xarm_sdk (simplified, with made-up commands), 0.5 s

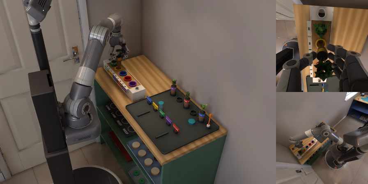R 450 513 187, 5 0 -100, 99 15 5, 34, tips 0 -29 175, 30 24 177, 0 28 179, -30 23 177. Base. Camera -47 -1231 1309, 27 73 -62, 94 -35 0
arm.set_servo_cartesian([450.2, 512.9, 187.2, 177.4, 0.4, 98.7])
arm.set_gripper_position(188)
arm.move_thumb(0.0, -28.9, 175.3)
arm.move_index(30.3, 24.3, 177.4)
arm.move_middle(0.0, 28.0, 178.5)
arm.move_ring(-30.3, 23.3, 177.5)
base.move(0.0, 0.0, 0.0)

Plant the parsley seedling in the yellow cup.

arm.set_servo_cartesian([444.9, 520.2, 169.3, 177.4, 0.1, 98.7])
arm.set_gripper_position(107)
arm.move_thumb(0.0, -25.1, 174.3)
arm.move_index(30.3, 24.8, 177.5)
arm.move_middle(0.0, 20.3, 176.6)
arm.move_ring(-30.3, 23.7, 177.6)
